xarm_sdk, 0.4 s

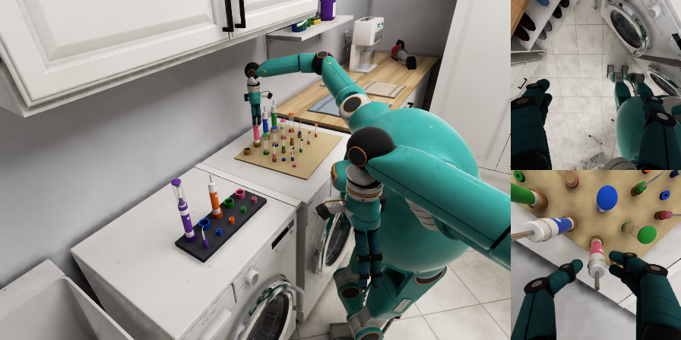R 373 -636 148, 1 0 -100, -2 100 0, 38, tips 0 -28 146, 12 27 146, -12 27 147. L 246 312 277, 0 1 -100, 0 -100 -1, 126, tips 0 75 145, 12 -74 147, -12 -74 147. Base. Camera 446 726 772, -3 -83 -55, -99 8 -7
right.set_servo_cartesian([373.4, -635.9, 148.4, -179.9, 0.8, -178.6])
right.set_gripper_position(254)
right.move_thumb(0.0, -27.8, 145.6)
right.move_index(11.5, 26.9, 146.4)
right.move_middle(-11.5, 27.2, 147.0)
left.set_servo_cartesian([245.8, 312.0, 277.1, -179.5, 0.0, 0.1])
left.set_gripper_position(850)
left.move_thumb(0.0, 75.1, 145.4)
left.move_index(11.5, -74.1, 146.5)
left.move_middle(-11.5, -74.1, 146.5)
base.move(0.0, 0.0, 0.0)

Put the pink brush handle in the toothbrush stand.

right.set_servo_cartesian([373.3, -635.9, 142.5, -179.9, 0.9, -178.6])
right.set_gripper_position(257)
right.move_index(11.5, 27.0, 146.3)
right.move_middle(-11.5, 28.0, 146.9)
left.set_servo_cartesian([245.8, 312.1, 277.1, -179.5, 0.0, 0.1])
